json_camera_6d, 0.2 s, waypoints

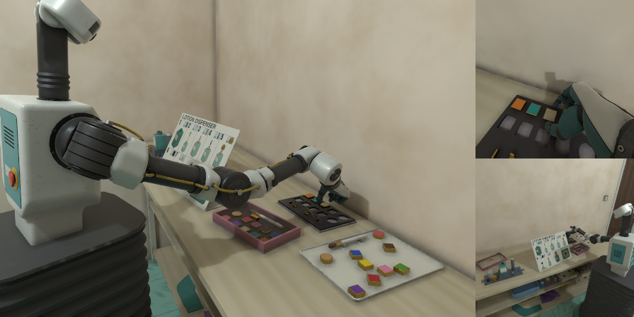R 302 143 1197, -23 70 68, 90 -11 42, 22, tips 14 21 124, 15 71 125, 6 45 63, -10 43 56, -22 42 51. Base. Camera 534, 1 -95 -30
{"arm": {"position": [0.302, 0.143, 1.197], "rotation": [-0.370, -0.706, 0.603, 0.901, -0.115, 0.419], "gripper": 0.022, "thumb": [0.014, 0.021, 0.124], "index": [0.015, 0.071, 0.125], "middle": [0.006, 0.045, 0.063], "ring": [-0.010, 0.043, 0.056], "little": [-0.022, 0.042, 0.051]}, "base": [0.000, 0.000, 0.000]}

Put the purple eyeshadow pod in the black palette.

{"arm": {"position": [0.300, 0.140, 1.165], "rotation": [-0.280, -0.716, 0.639, 0.944, -0.083, 0.320], "gripper": 0.020, "thumb": [0.015, 0.022, 0.124], "index": [0.014, 0.071, 0.125], "middle": [0.006, 0.044, 0.069], "ring": [-0.010, 0.041, 0.060], "little": [-0.022, 0.040, 0.054]}, "base": [0.000, 0.000, 0.000]}
